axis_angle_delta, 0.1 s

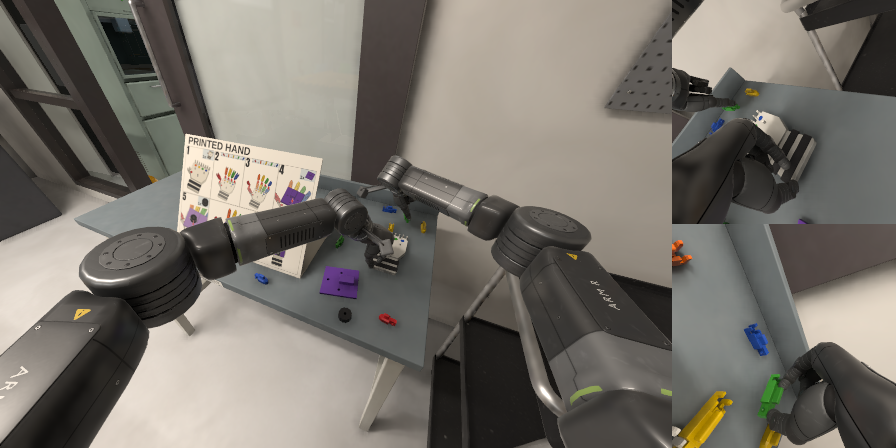R 672 -409 46, -17 -44 -88, 93 -38 1, 15, tips 15 26 124, 16 66 125, 7 45 63, -10 43 56, -22 42 51. L 506 -232 27, 0 -1 -100, -37 93 -1, 5, tips 15 -32 125, 15 -62 125, 6 -44 74, -10 -40 66, -21 -40 60. Base. Head -14 32. Camera 143 -23 470, 76 -20 -62, -24 -97 3

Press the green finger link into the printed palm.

right position: 0.0 -0.1 -1.4; rotation: -0.13 0.26 -0.96 2.1; gripper: 0.0; thumb: 0.1 0.8 -0.2; index: 0.0 -0.7 -0.2; middle: 0.0 0.0 -0.1; ring: 0.0 0.0 0.0; little: 0.0 0.0 0.0
left position: 0.0 0.1 -0.5; rotation: 0.95 0.29 -0.08 0.6; gripper: 0.6; thumb: 0.1 0.0 0.0; index: -0.1 -0.3 0.1; middle: 0.0 0.0 0.0; ring: 0.0 0.0 0.0; little: 0.0 0.0 0.0
base: 0.0 0.0 0.0
